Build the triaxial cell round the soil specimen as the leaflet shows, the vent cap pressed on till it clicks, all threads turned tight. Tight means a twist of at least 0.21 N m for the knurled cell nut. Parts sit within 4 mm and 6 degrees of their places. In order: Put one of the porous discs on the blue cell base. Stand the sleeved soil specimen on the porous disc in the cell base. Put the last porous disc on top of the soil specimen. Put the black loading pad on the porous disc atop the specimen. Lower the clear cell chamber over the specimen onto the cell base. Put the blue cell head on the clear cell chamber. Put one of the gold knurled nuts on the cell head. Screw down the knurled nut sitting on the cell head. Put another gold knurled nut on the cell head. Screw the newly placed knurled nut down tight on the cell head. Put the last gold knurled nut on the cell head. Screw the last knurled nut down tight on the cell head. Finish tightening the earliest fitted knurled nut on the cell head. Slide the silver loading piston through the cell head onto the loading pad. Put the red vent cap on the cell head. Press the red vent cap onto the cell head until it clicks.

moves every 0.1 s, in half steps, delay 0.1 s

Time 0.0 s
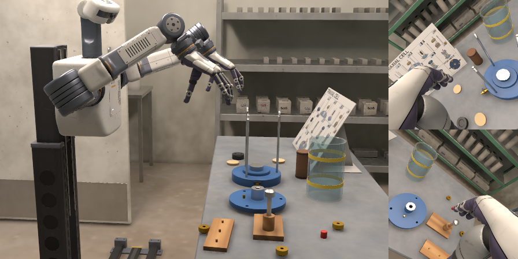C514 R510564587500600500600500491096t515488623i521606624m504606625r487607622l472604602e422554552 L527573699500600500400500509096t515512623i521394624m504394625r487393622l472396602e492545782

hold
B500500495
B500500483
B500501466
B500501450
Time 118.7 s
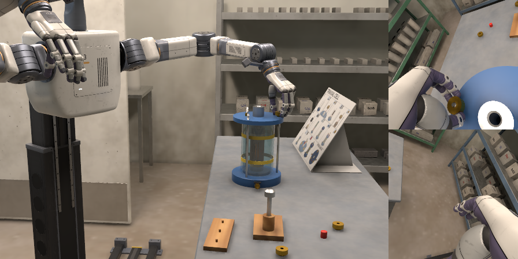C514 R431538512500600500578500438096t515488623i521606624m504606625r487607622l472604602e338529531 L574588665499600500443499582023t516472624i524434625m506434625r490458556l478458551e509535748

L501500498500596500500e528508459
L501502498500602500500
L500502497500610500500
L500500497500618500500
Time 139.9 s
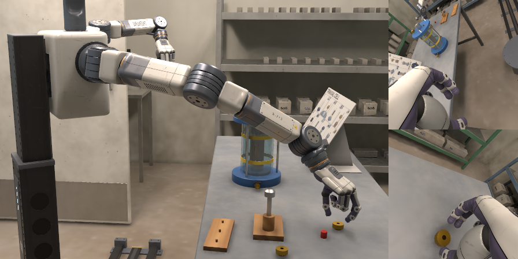C514 R601639564500600500583500443041t515519624i524575625m507575625r490540566l478539560e508552567 L461568817500600500462500592039t515480625i523427625m507426625r490460566l479461559e395525789

R500534500t500504500i500496500m500496500
Rt500503500i500496500m500496500
Rt500503500i500496500m500496500
Rt500503500i500496500m500496500
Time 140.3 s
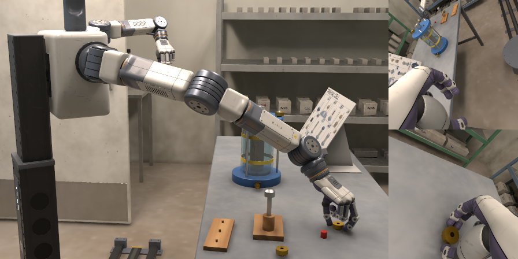C514 R601646564500600500582500443029t515524624i524568625m507569625r490540566l478539560e509556570 L461568817500600500462500592039t515480625i523427625m507426625r490460566l479461559e395525789

Rt500503500i500495500m500496500
R500500500t499500500i501500500m500496500
Rt500501500i500499500m499500500
Rt501507498i499497499m499498499r500500498l500500499
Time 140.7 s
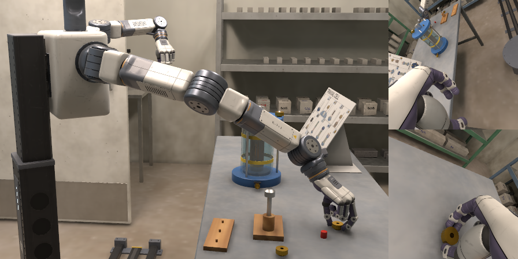C514 R601646564500600500582500443026t515525624i524566626m507566625r490540566l478539560e509556570 L461568817500600500462500592039t515480625i523427625m507426625r490460566l479461559e395525789

Rt501513497i499494498m500496498r500500497l501500497
hold
Ri499494498m500495498r500500497l501501497
R500488500500498500500i499494499r500500497l501500498
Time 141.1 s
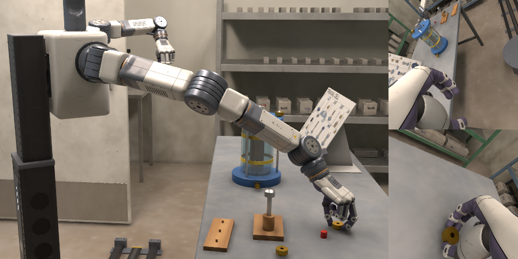C514 R601646564500600500582500443023t515527624i524565625m507566625r490540564l479539557e509556570 L461568817500600500462500592039t515480625i523427625m507426625r490460566l479461559e395525789

R500458500500494500500l500500498
R499424502500482500500r500500497l500500498
R497396507500462500500
R490390522500448500500t501512497m500495498r500500497l500501498e461438430
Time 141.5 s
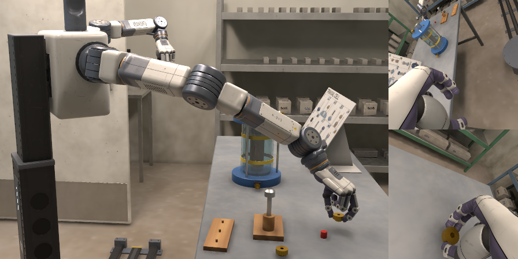C514 R601640564500600500585500447023t515527624i524565625m506566625r491540561l479540555e507552566 L461568817500600500462500592039t515480625i523427625m507426625r490460566l479461559e395525789

R478400546500446500500t501513497i499494498m500494498l500501498
R469420567502446501500t501514497i499493498r499501498l500501498
R467438573502438501500
R468446575502428501500l500501499
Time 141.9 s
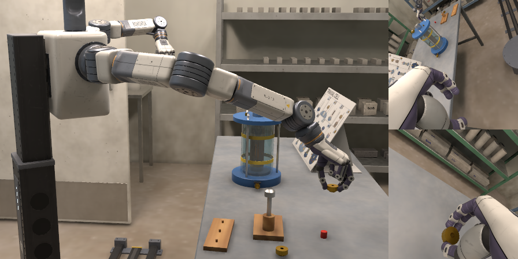C514 R597621571500600499598500478023t515527624i524565625m506566625r490540558l479541552e500543554 L461567817500600500462500592039t515480625i523427625m507426625r490460566l479461559e395525789

R465450575500422500500m500493498r500501499l500501499
R462448585500420500500
R457448591502422501500
R457446599502422501500r500502499
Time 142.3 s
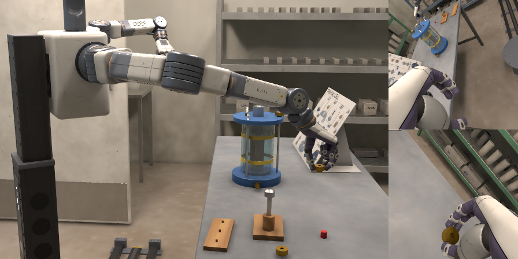C514 R591611585500600499597500526023t515527624i524565625m507566625r490541557l478542551e494541548 L461567817500600500462500592039t515480625i523427625m507426625r490460566l479461559e395525789

R454446602502424501500
R454446602502426501500e515488517
R453448603502428501500e522488523
R453446603502426501500e526482531
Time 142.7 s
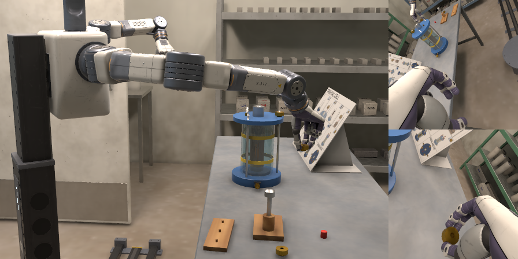C514 R582600606500600500569500573023t515527624i524565625m507566625r490543556l478542551e495540549 L461567817500600500462500592039t515480625i523427625m507426625r490460566l479461559e395525789

R454448605500426500500
R456446603500426500500
R454446605500426500500
R453446603500428503500
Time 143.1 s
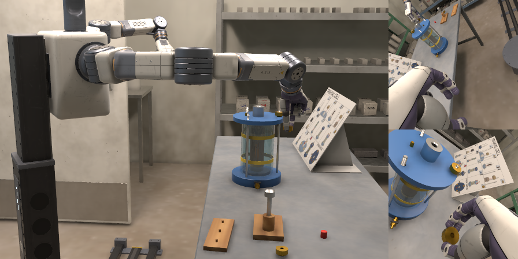C514 R573590626501600500527500596023t515527624i524565625m507566625r490543556l478542551e501537555 L461568817500600500462500592039t515480625i523427625m507426625r490460566l479461559e395525789

R453446603500428503500
R453448603499428502500e543478584
R453448603500426500500e544476595
R454446602500426500500e539476601
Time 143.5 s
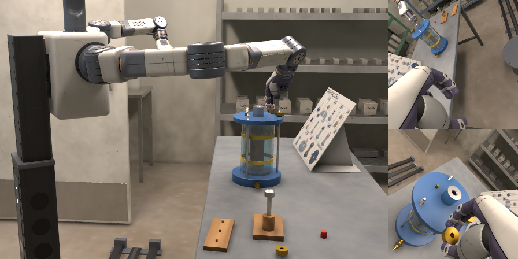C514 R564580645500600500480500598023t515527624i524565625m507566625r490543556l478542551e509535569 L461568817500600500462500592039t515480625i523427625m507426625r490460566l479461559e395525789

R455450600500426500500e538480613
R456454596500424500500e532478623
R459460590500422500500e526482631
R463464581500422500500e516484633
